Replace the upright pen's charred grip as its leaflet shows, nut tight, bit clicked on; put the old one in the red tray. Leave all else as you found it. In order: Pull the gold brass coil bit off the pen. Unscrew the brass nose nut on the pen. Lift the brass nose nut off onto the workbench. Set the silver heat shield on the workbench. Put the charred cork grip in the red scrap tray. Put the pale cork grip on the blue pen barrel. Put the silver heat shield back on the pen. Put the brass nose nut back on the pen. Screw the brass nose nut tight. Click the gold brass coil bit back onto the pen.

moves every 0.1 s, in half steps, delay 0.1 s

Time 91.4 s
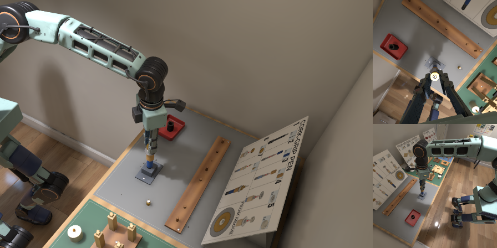C547 R495703409501600500529500404024e411619432

R500508503502574501500e509514523
R500508503500532503500
hold
hold
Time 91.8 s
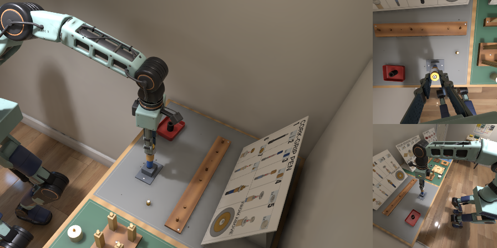C547 R495703410501600499477500403024e412621436

R499508502502500501510
hold
R502506501
hold
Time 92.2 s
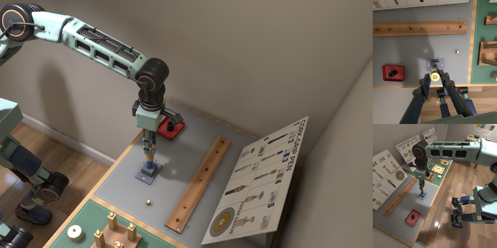C547 R495704410500600500477500403035e413622436

hold
R500500500500466500500
R500500500498418499500
R498498499500392497500
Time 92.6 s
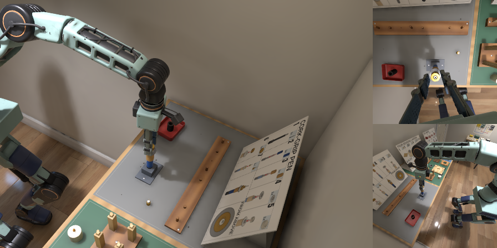C547 R496704410500600500487500401035e413622436

R498498499501384498500
R501500498500384500500
R502500501498384499500
R500498500498384499500
